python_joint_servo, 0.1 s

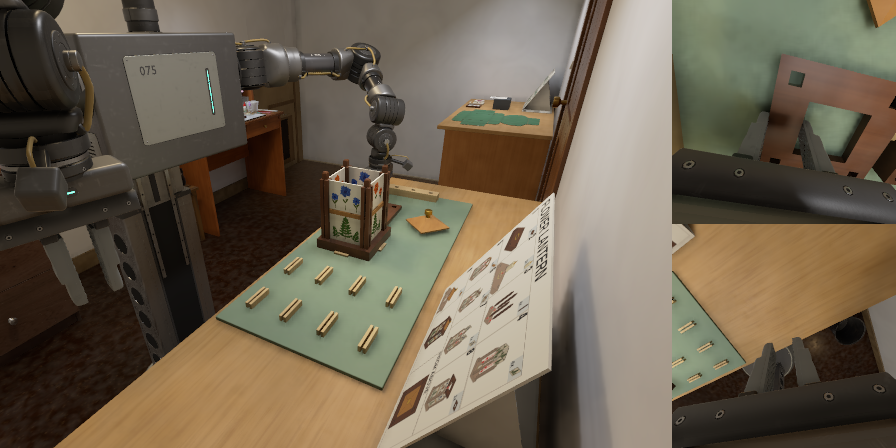R joints 131 48 -127 107 -78 24 -27, 490 -390 1086, 0 0 -100, -18 -98 0, 22. L joints 93 68 -122 114 -63 -10 -42, 388 460 829, 0 0 -100, 8 -100 0, 37. Torso joints 745. Base. Camera 867 -509 1312, -49 74 -46, 84 55 -1
right.servo_j([2.289, 0.830, -2.218, 1.859, -1.358, 0.417, -0.471])
right.gripper.move(0.022)
left.servo_j([1.629, 1.186, -2.126, 1.983, -1.100, -0.174, -0.739])
left.gripper.move(0.037)
torso.move(0.745)
base.move(0.000, 0.000, 0.000)

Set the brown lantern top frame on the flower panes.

right.servo_j([2.290, 0.832, -2.218, 1.861, -1.358, 0.417, -0.471])
left.servo_j([1.745, 1.226, -2.078, 2.058, -1.239, -0.106, -0.689])
left.gripper.move(0.000)
